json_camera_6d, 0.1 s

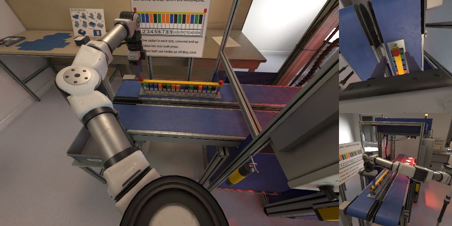R -157 -213 678, 0 67 74, 7 -74 67, 50. Base. Camera 1395, 0 -66 -75
{"arm": {"position": [-0.157, -0.213, 0.678], "rotation": [-0.998, -0.052, 0.047, 0.070, -0.742, 0.667], "gripper": 0.050}, "base": [0.000, 0.000, 0.000]}

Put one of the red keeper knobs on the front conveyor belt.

{"arm": {"position": [-0.157, -0.200, 0.691], "rotation": [-0.998, -0.051, 0.046, 0.069, -0.742, 0.667], "gripper": 0.043}, "base": [0.000, 0.000, 0.000]}
